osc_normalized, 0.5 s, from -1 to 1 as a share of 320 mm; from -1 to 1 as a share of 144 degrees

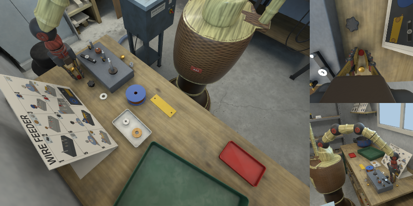R 487 -569 785, 0 -1 -100, 95 -32 0, 19. Camera 748 3 1438, -40 -17 -90, -43 90 2

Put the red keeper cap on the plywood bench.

[0.000, -0.001, -0.004, 0.000, 0.000, 0.000, 0.52]
